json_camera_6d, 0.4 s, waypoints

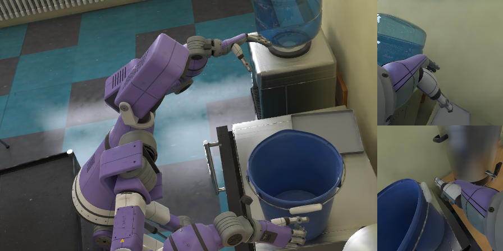R 276 271 1455, 40 -15 90, 84 45 -30, 0, tips 64 96 80, 23 80 105, 4 84 111, -14 78 106. L 247 -245 1804, 81 59 -5, -59 80 -15, 96, tips 15 12 123, 21 -106 124, 4 -106 125, -13 -107 122. Camera 1457, -17 -70 -70
{"right": {"position": [0.276, 0.271, 1.455], "rotation": [0.363, -0.878, -0.312, 0.840, 0.453, -0.299], "gripper": 0.000, "thumb": [0.064, 0.096, 0.080], "index": [0.023, 0.080, 0.105], "middle": [0.004, 0.084, 0.111], "ring": [-0.014, 0.078, 0.106]}, "left": {"position": [0.247, -0.245, 1.804], "rotation": [0.054, -0.152, -0.987, -0.585, 0.796, -0.155], "gripper": 0.096, "thumb": [0.015, 0.012, 0.123], "index": [0.021, -0.106, 0.124], "middle": [0.004, -0.106, 0.125], "ring": [-0.013, -0.107, 0.122]}}

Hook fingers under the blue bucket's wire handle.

{"right": {"position": [0.283, 0.263, 1.463], "rotation": [0.365, -0.874, -0.321, 0.840, 0.458, -0.292], "gripper": 0.000, "thumb": [0.064, 0.096, 0.080], "index": [0.023, 0.081, 0.105], "middle": [0.004, 0.084, 0.111], "ring": [-0.014, 0.078, 0.106]}, "left": {"position": [0.247, -0.245, 1.803], "rotation": [0.054, -0.153, -0.987, -0.585, 0.796, -0.155], "gripper": 0.096, "thumb": [0.015, 0.012, 0.123], "index": [0.021, -0.106, 0.124], "middle": [0.004, -0.106, 0.125], "ring": [-0.013, -0.107, 0.122]}}
